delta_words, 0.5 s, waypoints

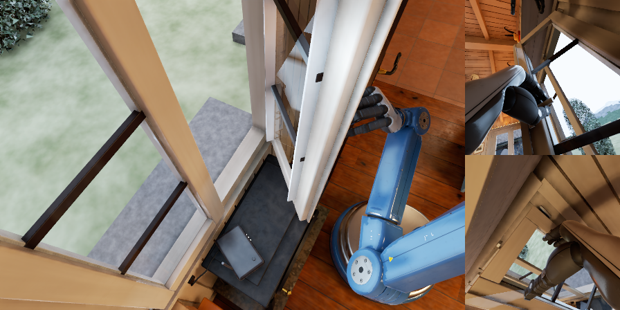R 233 132 586, -69 12 -71, -71 7 70, 136, tips 21 -15 175, 30 148 177, 6 149 178, -18 150 173, -40 147 146. L 173 637 442, -97 8 -23, 7 100 6, 4, tips 22 -49 176, 30 -74 178, 5 -75 178, -18 -79 172, -38 -76 155. Camera 2086, -10 87 48, 99 11 0

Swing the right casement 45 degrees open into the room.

R near 2 tipaway 0 L up 1 near 2 tipaway 1 open 7t499505499i499494499m500494499r500495500l500496500
